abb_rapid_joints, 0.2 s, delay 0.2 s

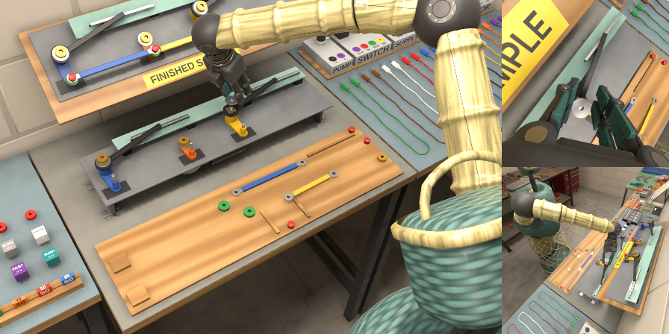R joints 133 22 37 86 -66 -76 117, 855 -248 175, 9 -37 -93, -97 -26 1, 33. Torso joints 544. Camera -17 416 1120, 51 -42 -75, -61 -79 3
MoveAbsJ [133.0,22.4,36.6,86.3,-65.8,-76.2,116.5], vmax, fine, tool0;
g_MoveTo 32.6;
Set_torso [543.7];

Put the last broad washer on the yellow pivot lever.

MoveAbsJ [132.2,22.2,35.9,86.5,-66.4,-74.6,117.2], vmax, fine, tool0;
g_MoveTo 26.2;
